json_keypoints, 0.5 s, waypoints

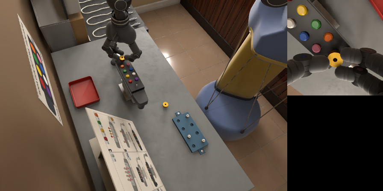R 507 -756 161, 0 0 -100, -1 -100 0, 11, tips 0 -20 159, 15 16 161, -15 11 161. Base. Camera 992 -527 769, -49 -12 -86, -34 94 6
{"arm": {"points": [507.7, -756.2, 280.8, 507.7, -741.0, 160.8, 507.3, -771.8, 160.8], "thumb": [0.0, -19.8, 158.7], "index": [15.2, 16.5, 160.7], "middle": [-15.2, 10.7, 160.6]}, "base": [0.0, 0.0, 0.000]}

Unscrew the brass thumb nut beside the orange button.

{"arm": {"points": [510.0, -754.9, 279.7, 524.0, -737.3, 159.7, 496.8, -773.3, 159.7], "thumb": [0.0, -24.4, 158.8], "index": [15.2, 21.7, 160.8], "middle": [-15.2, 24.3, 160.5]}, "base": [-0.1, 0.1, 0.000]}
